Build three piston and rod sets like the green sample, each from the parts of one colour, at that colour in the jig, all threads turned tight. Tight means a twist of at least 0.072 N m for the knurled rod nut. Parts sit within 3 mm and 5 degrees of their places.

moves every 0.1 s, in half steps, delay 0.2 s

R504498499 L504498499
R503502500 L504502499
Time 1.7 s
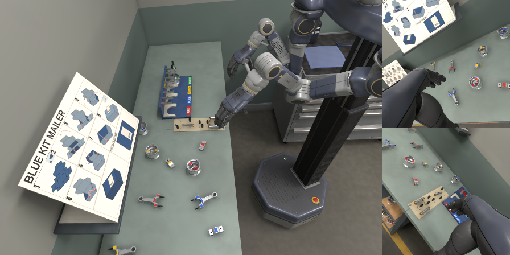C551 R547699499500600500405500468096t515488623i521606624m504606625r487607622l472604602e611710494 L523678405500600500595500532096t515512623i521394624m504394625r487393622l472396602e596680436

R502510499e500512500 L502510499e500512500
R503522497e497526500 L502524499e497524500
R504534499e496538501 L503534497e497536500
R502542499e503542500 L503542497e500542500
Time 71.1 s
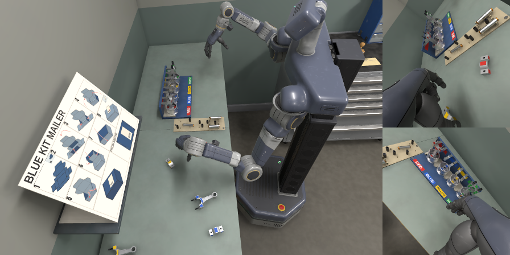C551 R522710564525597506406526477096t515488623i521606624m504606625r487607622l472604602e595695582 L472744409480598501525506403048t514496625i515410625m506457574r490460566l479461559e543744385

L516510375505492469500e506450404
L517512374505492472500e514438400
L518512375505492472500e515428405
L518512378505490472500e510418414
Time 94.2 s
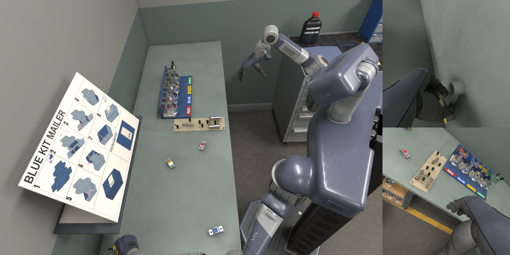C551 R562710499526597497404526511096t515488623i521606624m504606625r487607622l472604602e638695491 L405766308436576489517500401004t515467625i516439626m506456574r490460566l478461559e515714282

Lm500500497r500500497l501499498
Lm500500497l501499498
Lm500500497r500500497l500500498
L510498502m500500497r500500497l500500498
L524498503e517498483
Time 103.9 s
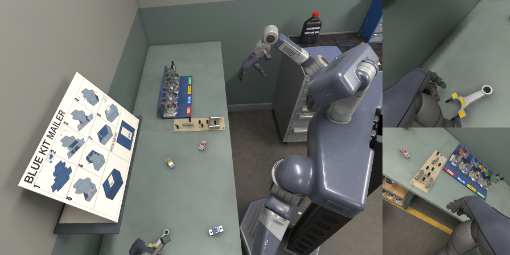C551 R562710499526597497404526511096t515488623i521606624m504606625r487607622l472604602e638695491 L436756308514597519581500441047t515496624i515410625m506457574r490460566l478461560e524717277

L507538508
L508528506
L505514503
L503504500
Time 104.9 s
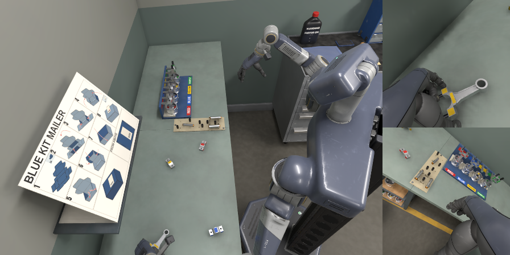C551 R562710499526597497404526511096t515488623i521606624m504606625r487607622l472604602e638695491 L437766310514597519581500441046t515495624i515411625m506457574r490460566l478461560e526723280

Lt500496500i500505500
Lt500496500i500505500
Lt501498500
Lt501488499i502513499m500500498r500500498l500500498
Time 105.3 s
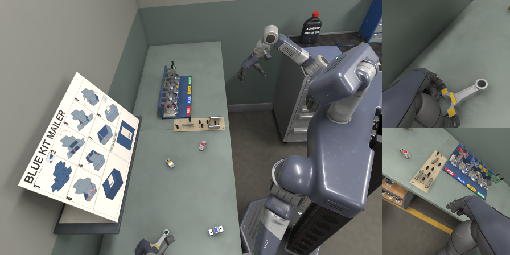C551 R562710499526597497404526511096t515488623i521606624m504606625r487607622l472604602e638695491 L437765310514597519581500441037t515490624i515419625m506457574r490460566l478461560e526723280

Lt501478497i502522496m500500497r500500497l501500497
Lt501474496i503525495
Lt502472495i503527494m500500497r500500497l501499497
Lt502472495m501500497r500500497
Lm501500497l500500498
Lm500500497r500499497l500500498
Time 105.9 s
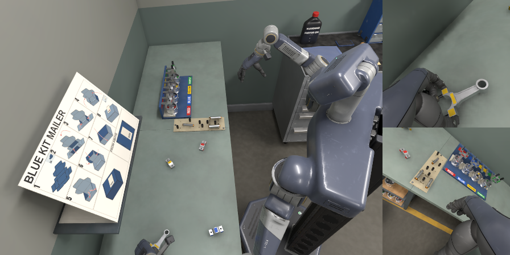C551 R562710499526597497404526511096t515488623i521606624m504606625r487607622l472604602e638695491 L437766310514597519581500441034t515488624i516421625m506457570r490460562l479460556e526723280

hold
L503488500m500500497r500499497l500499498
L503464500
L510450521498504507500e505490488
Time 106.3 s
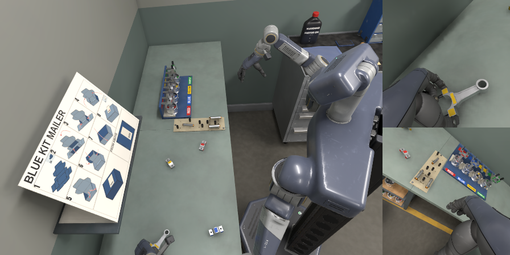C551 R562710499526597497404526511096t515488623i521606624m504606625r487607622l472604602e638695491 L437765310514597519581500441034t515488624i516421625m506457567r490459559l479460554e526723280

L524452561495512518500m500499498r500499498l500499498e525508492
L539462596494518527500e534528502
L543470613492520531500e535536512
L545474618491520532500e529536518
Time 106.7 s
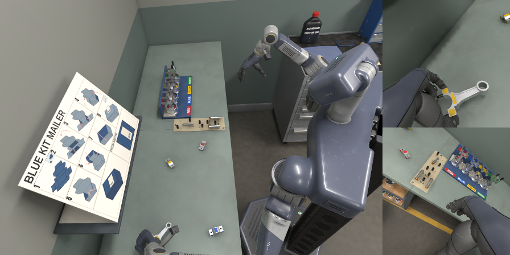C551 R562710499526597497404526511096t515488623i521606624m504606625r487607622l472604602e638695491 L440756318506599516577505437034t515488624i516421625m507456564r490458557l478459552e528723278

L545476618492520533500e521532521
L546478616492522533500e513530524
L546476616491522532500e504526526
L546476616491522532500e494524529
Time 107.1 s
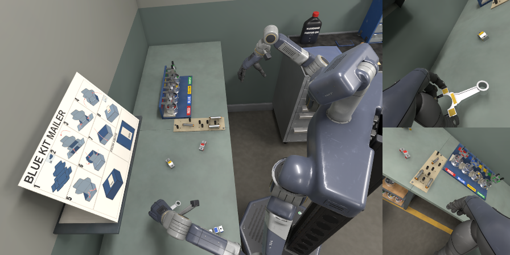C551 R562710499526597497404526511096t515488623i521606624m504606625r487607622l472604602e638695491 L449751344483598510564518425034t515488624i516421625m507456563r490458556l478458551e535730282

L545478615492522533500e488522532
L545478615492520533500e482522537
L545478615491520535500
L543478613491522535500
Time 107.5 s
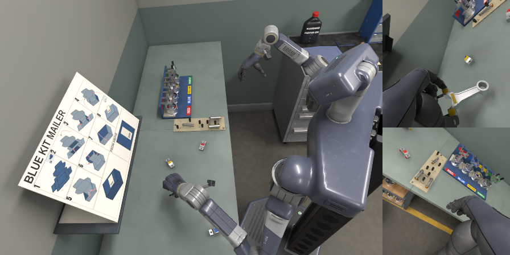C551 R562710499526597497404526511096t515488623i521606624m504606625r487607622l472604602e638695491 L458746369461592507545526414034t515488624i516421625m507456563r490458556l478458551e534736288

L545478612491522532500t504473495i502527494m500499499r500499500
L545480612491520532500
L542480612491520535500
L542480612491522535500e452498566
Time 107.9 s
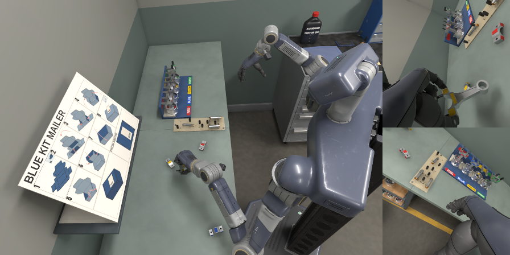C551 R562710499526597497404526511096t515488623i521606624m504606625r487607622l472604602e638695491 L466741395441580508524528407035t516488624i515421625m507455563r490457556l478458551e528740299

L544480611492522533500e450490570
L541480610492520533500t500472495e451486577
L542480612492522533500e453480583
L542480612491522535500e456474586
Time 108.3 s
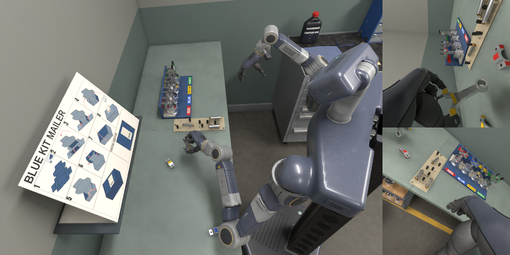C551 R562710499526597497404526511096t515488623i521606624m504606625r487607622l472604602e638695491 L475736420424563514502524403035t517488624i515421625m507455562r490457556l478458551e518740314

L541480610491522535500e460468588
L542480609492522533500e467464590
L539480609492522533500e473460590
L536482602491520532500e480458587
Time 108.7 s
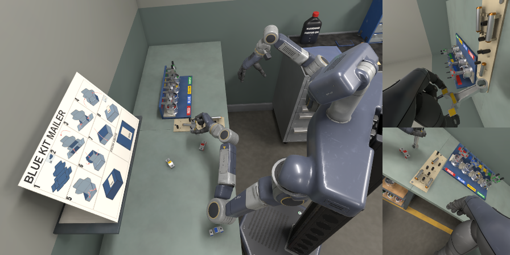C551 R562710499526597497404526511096t515488623i521606624m504606625r487607622l472604602e638695491 L484732446413544523481514403035t516488624i515421625m507455562r490457556l478458551e508734334

L531484590492518528500e489460576
L523488565496514520500
L511492528498506510500
hold
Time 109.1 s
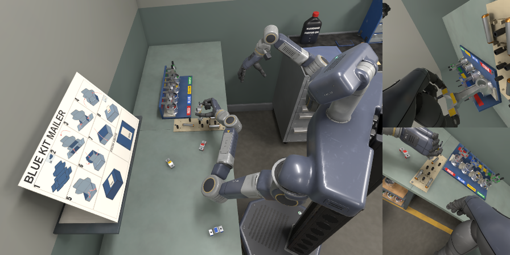C551 R562710499526597497404526511096t515488623i521606624m504606625r487607622l472604602e638695491 L491728466409527532467503406035t516488624i515421625m507455562r490457556l478458551e504726353

hold
hold
hold
hold
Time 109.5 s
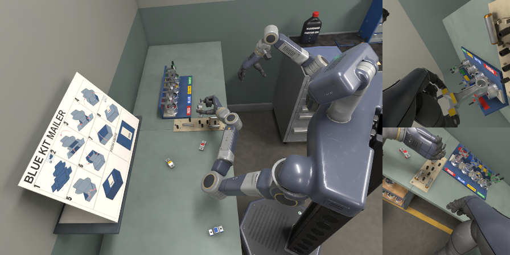C551 R562710499526597497404526511096t515488623i521606624m504606625r487607622l472604602e638695491 L492727470409523534465501406035t516488624i515421625m507455562r490457556l478458551e504724356

L497500497
Lt500473495
hold
hold
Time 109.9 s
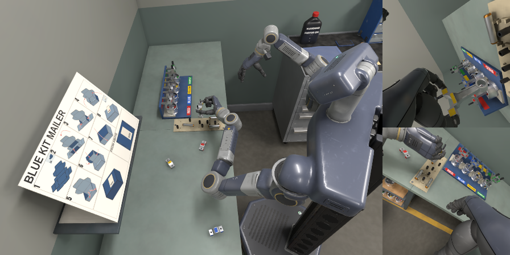C551 R562710499526597497404526511096t515488623i521606624m504606625r487607622l472604602e638695491 L492727470409523534465501406035t516488624i515421625m507455562r490457556l478458551e504724356

B501498501
B505490504
B510479509
B515468514
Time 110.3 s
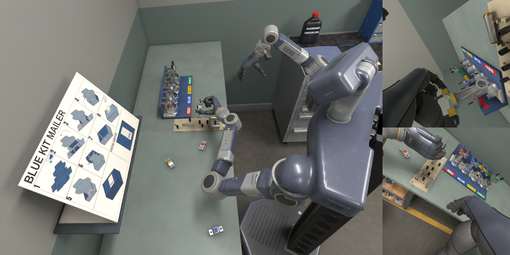C551 R562710499526597497404526510096t515488623i521606624m504606625r487607622l472604602e638695491 L491727470409523534465501406035t515488624i515421625m507455562r490457556l478458551e504724356

R502504509 B520459518
B524452521
B526447523
B526445524
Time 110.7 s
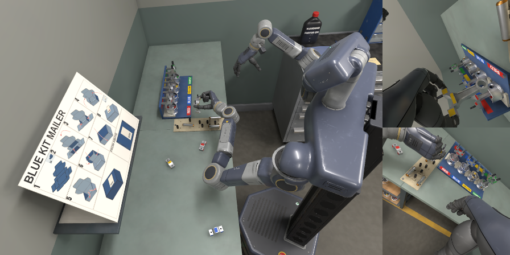C551 R557710514526597499404526506096t515488623i521606624m504606625r487607622l472604602e634695507 L488727482408524530469501405035t515488624i515421625m507455562r490457556l478458551e506724366

B526446524
B525449523
B523454521
B519461517
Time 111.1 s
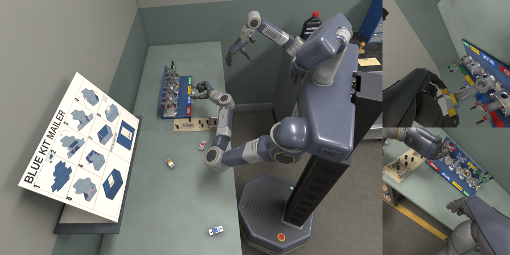C551 R549710537526597500403526499096t515488623i521606624m504606625r487607622l472604602e626695535 L482727500406523523476501403035t515488624i515421625m507455562r490457556l478458551e508724385

B514471513
L503496492 B509482508
B504492504
B502493503
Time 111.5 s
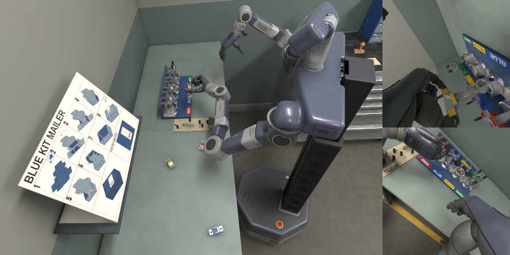C551 R542710552526597501404526494096t515488623i521606624m504606625r487607622l472604602e618695555 L477727512405524518481501402035t515488624i515421625m507455562r490457556l478458551e509724399

B503486506
B507474511
B511463515
B513454518
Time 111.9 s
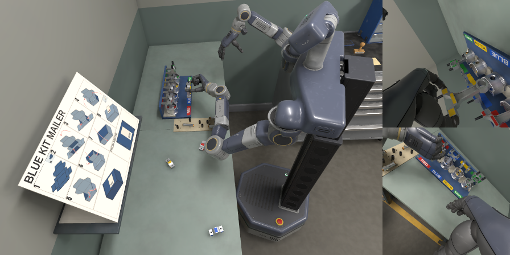C551 R541709552526597503404526493096t515488623i521606624m504606625r487607622l472604602e617695560 L477727511404523517482502402035t515488624i515421625m507455562r490457556l478458551e509724402

B515448521
B516445523
B516445524
B516446523
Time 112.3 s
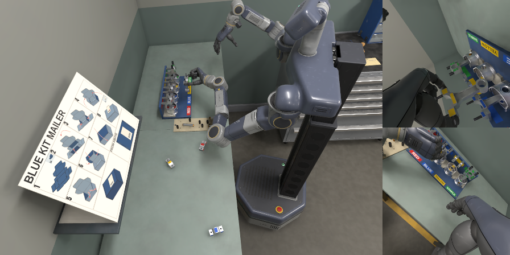C551 R535710573526597503404526487096t515488623i521606624m504606625r487607622l472604602e611695580 L473727528403524511489501401035t515488624i515421625m507455562r490457556l478458551e513724417

B515449521
B513454519
B511462516
B509471513
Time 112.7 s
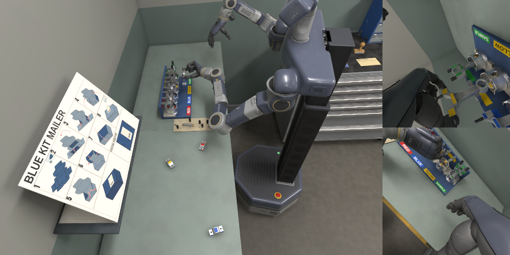C551 R528710590525597505405526481096t515488623i521606624m504606625r487607622l472604602e602695605 L469727541403524505495501400035t515488624i515421625m507455562r490457556l478458551e515724435

B505481508
hold
hold
hold
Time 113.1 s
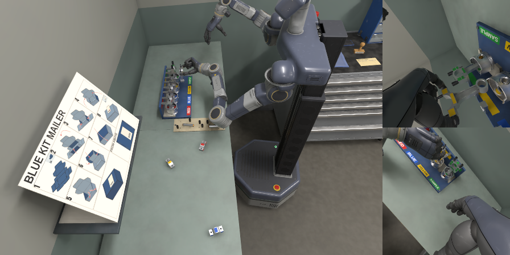C551 R522710601525597506406526477096t515488623i521606624m504606625r487607622l472604602e596695619 L466727550403524501499501400035t515488624i515421625m507455562r490457556l478458551e517724445

hold
hold
hold
hold
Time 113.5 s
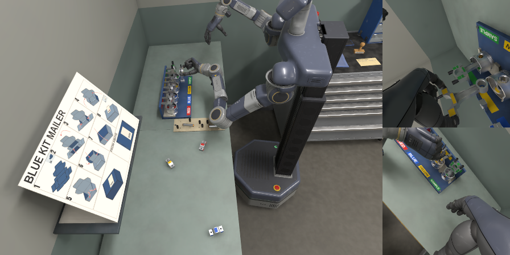C551 R523709600525597506406526477096t515488623i521606624m504606625r487607622l472604602e597695619 L466727549403523502499501400035t515488624i515421625m507455562r490457556l478458551e517724446

hold
hold
hold
L484500500497500500500
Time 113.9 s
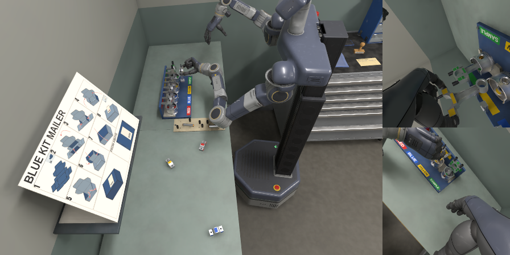C551 R523710601525597506406526477096t515488623i521606624m504606625r487607622l472604602e597695619 L466727550403524502499501400035t515488624i515421625m507455562r490457556l478458551e517724446

L466502503497502500500
L452502502
L448502498
L451504498500500500500
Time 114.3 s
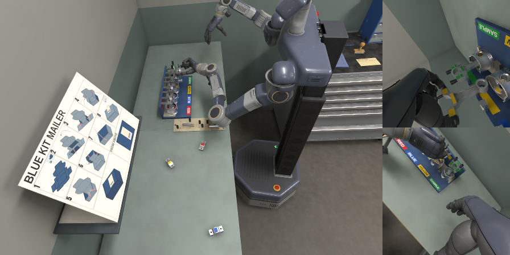C551 R523710601525597506406526477096t515488623i521606624m504606625r487607622l472604602e597695619 L461728551403524502498500400035t515488624i515421625m507455562r490457556l478458551e516723446

L459512499
L475520498
L490524498
L500518497t500473495
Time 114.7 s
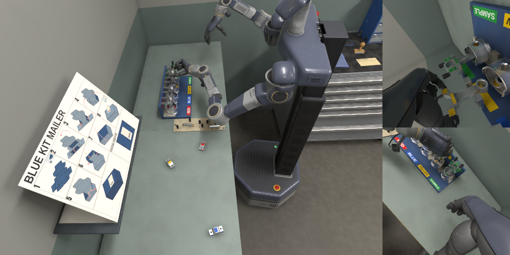C551 R523710601525597506406526477096t515488623i521606624m504606625r487607622l472604602e597695619 L451730551403524502498499400035t515488624i515421625m507455562r490457556l478458551e514720447

hold
L503498497
hold
hold
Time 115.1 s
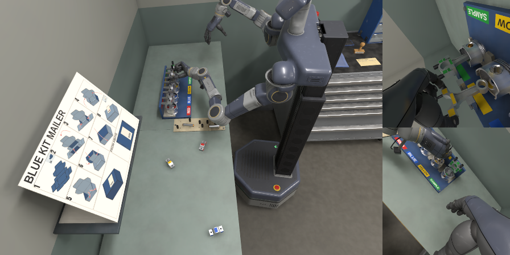C551 R523710601525597506406526477096t515488623i521606624m504606625r487607622l472604602e597695619 L450733551403524502498499400035t514488624i515421625m507455562r490457556l478458551e515722448

hold
L503496497
hold
L503496497
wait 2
L502498499
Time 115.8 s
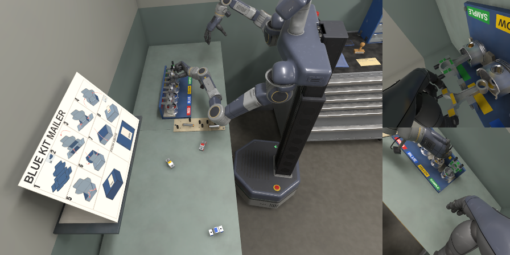C551 R523710601525597506406526477096t515488623i521606624m504606625r487607622l472604602e597695619 L450733551403524502498499400035t514488624i515421625m507455562r490457556l478458551e515722448

L502502499
L502510499503500500500
L503518500
L502524499
L500524497
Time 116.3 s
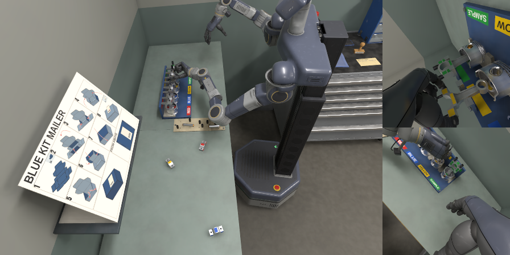C551 R523710601525597506406526477096t515488623i521606624m504606625r487607622l472604602e597695619 L450735551403524502498501400035t514488624i515421625m507455562r490457556l478458551e516723448

L503520497
L503516497
L502514496e500500503
L500508497t503473495
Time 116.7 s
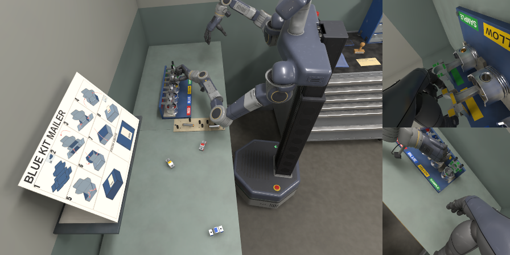C551 R523710601525597506406526477096t515488623i521606624m504606625r487607622l472604602e597695619 L450740551403524502498501400035t514488624i515421625m507455562r490457556l478458551e518725448

hold
L503498497
hold
hold
Lt501486498i501514498
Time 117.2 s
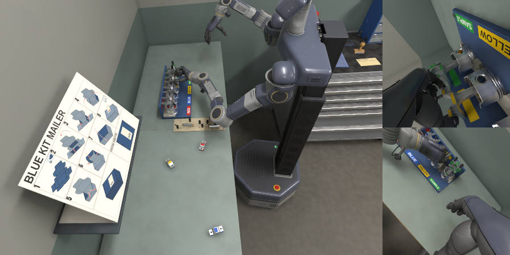C551 R523710601525597506406526477096t515488623i521606624m504606625r487607622l472604602e597695619 L450742551403524502498501400035t514488624i515421625m507455562r490457556l478458551e518726448

Lt501500500i500501500
Lt500501500i500498500
Lt500502500i500497500
Lt500503500i500496500
Lt500507500i500493500m500501503r500501502l500501501
Li500492500m500501506r500503503l501503503
Lt501504500i500495500r500502506l501502505
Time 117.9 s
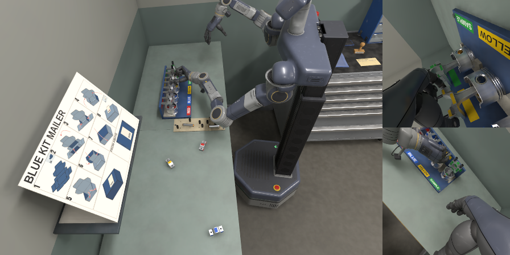C551 R523710601525597506406526477096t515488623i521606624m504606625r487607622l472604602e597695619 L450742551403524502498500400041t514492624i515417625m507455562r490457556l478458551e518726448

Lt501501500m500500506r500501504
Lm500500506r500500503l500500502
Lm500501505r500500502l500500502
Lr500500502
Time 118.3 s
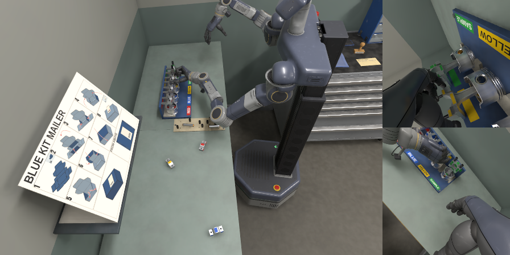C551 R523710601525597506406526477096t515488623i521606624m504606625r487607622l472604602e597695619 L450742551403524502498501400049t515497624i515411625m507456569r490459561l479461555e518726448

Lr500500502
Lm500500501r500500502l500500502
Lr500500502
L514494498t500499500r500500502
L538490498l501500501
L555488478500500494500
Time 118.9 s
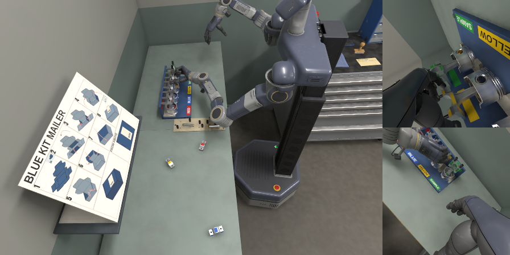C551 R523710601525597506406526477096t515488623i521606624m504606625r487607622l472604602e597695619 L450742551403524502498501400048t515497624i515411625m507457574r490460565l478461558e518726448

L560492445498504486500
L554498410494506478500
L543504388495508473500e503484388
L538508379494510468500
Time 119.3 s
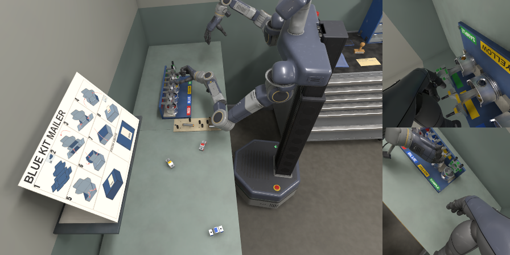C551 R523710601525597506406526477096t515488623i521606624m504606625r487607622l472604602e597695619 L460740546404528503496500400047t515496624i515411625m506457574r490459566l479461559e520728441

L535508376492510467500
L535510379492510467500
L535510379492508467500
L535510376492508467500
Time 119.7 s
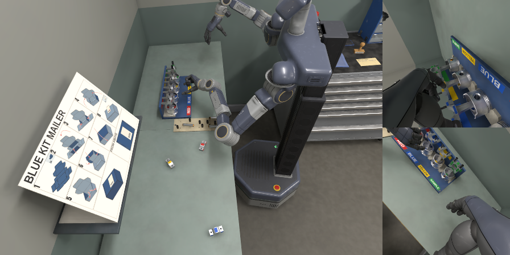C551 R523710601525597506406526477096t515488623i521606624m504606625r487607622l472604602e597695619 L469742521413548508489497401047t515496624i515411625m506457574r490459566l479461559e522723415

L535510376492510467500e530368391
L532508382494510468500e534356412
L526508393493506471500e547400432
L524508400495504473500e565464446
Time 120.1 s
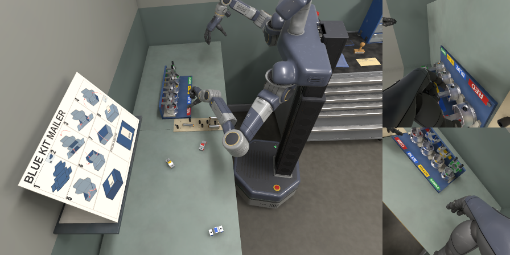C551 R523710601525597506406526477096t515488623i521606624m504606625r487607622l472604602e597695619 L477745496427568511480495402047t515496624i515411625m506457574r490459566l479461559e528702390

L528508396495508473500e577500454
L530508386495510470500
L532508382494510468500
L532508379494510468500
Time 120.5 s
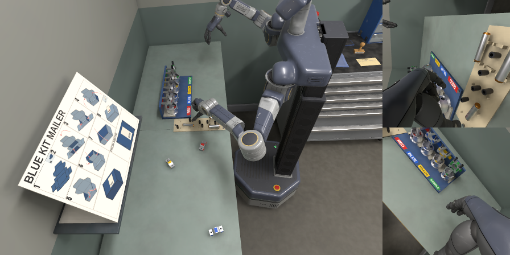C551 R523710601525597506406526477096t515488623i521606624m504606625r487607622l472604602e597695619 L484747473443582511474496403047t515496624i515411625m506457574r490459566l479461559e542691377

L531510380494510468500e545492485
L530512386494510468500e532484488
L519522415495506476500e510492496
L506532449495502486500
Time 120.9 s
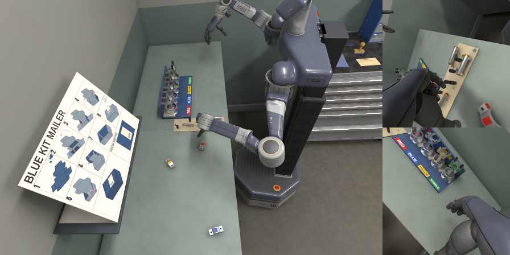C551 R523710600525597506406526477096t515488623i521606624m504606625r487607622l472604602e597695619 L492750447464593512466499406047t515496624i515411625m506457574r490459566l479461559e557692371

L502524477498502494500
hold
L502500499499500498500
hold
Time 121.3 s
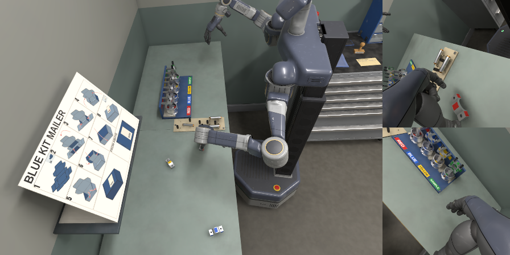C551 R523710600525597506406526477096t515488623i521606624m504606625r487607622l472604602e597695619 L494756435476597510462501407047t515496624i515411625m506457574r490460566l479461559e559692370

L500502500
L496510501
L491522502
L491534502
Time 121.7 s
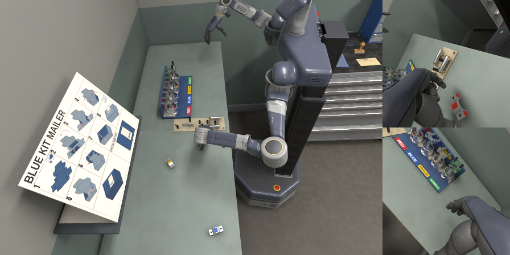C551 R523710600525597506406526477096t515488623i521606624m504606625r487607622l472604602e597695619 L494756435477597510462500407047t515496624i515411625m506457574r490460566l479461559e558692371

L493538504
L493534504e485514508
L494526502
L498514501
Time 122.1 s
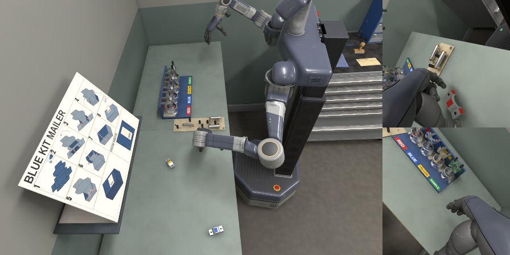C551 R523710600525597506406526477096t515488623i521606624m504606625r487607622l472604602e597695619 L492762435477597510462500407047t515496624i515411625m506457574r490460566l479461559e556697372

hold
hold
hold
Lt500495500i500505500
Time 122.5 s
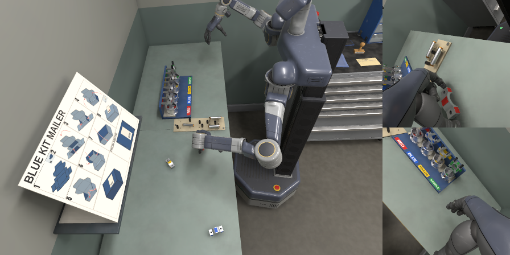C551 R523710600525597506406526477096t515488623i521606624m504606625r487607622l472604602e597695619 L491766436477597510462500407047t515496624i515411625m506457574r490460566l479461559e555698373

hold
Lt500495500i500505500
Lt500495500i500505500
Li500505500
Lt500496500i500505500
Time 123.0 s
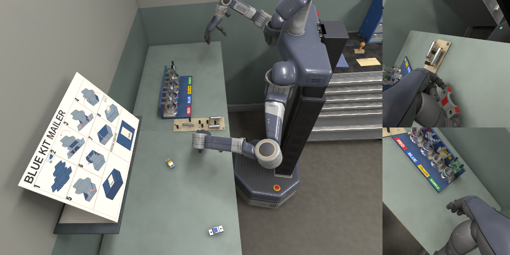C551 R523710600525597506406526477096t515488623i521606624m504606625r487607622l472604602e597695619 L491766436477597510462500407041t515492624i515415625m506457574r490460566l479461559e555698373

Lt500501500i500501500
Lt501495500i501506500m500500499r500500499
Lt501489499i501511499m500500497r500500497l500500498
Lt501485499i502514499
Lm500500497r500500497l501500497
Lt500484498i501515498m500500497r500500497
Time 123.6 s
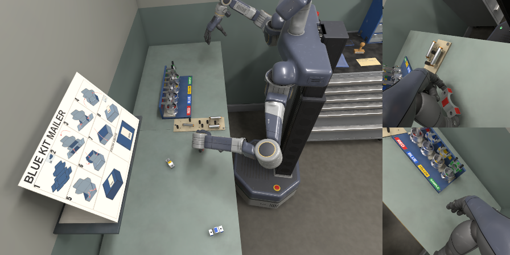C551 R523710600525597506406526477096t515488623i521606624m504606625r487607622l472604602e597695619 L491766436477597510462500407036t515489624i515420625m507457573r490459565l479461559e555698373

Lm500500497l501499497
Lt501484498m500500497r499500497
Lm500500497l500500498
Lm500500497r500500497l500500498
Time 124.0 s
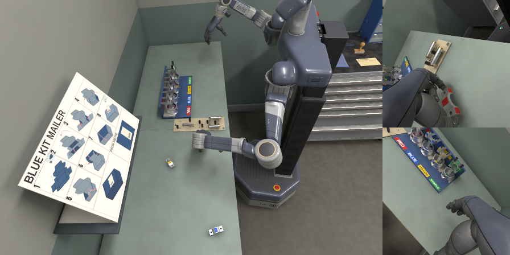C551 R523710600525597506406526477096t515488623i521606624m504606625r487607622l472604602e597695619 L491766436477597510462500407034t515488624i515420625m507456569r491460561l480461556e555698373

hold
Lm500500497r500499498l500499498
L501500502
hold
Lm500499499r500499499l500499499
hold
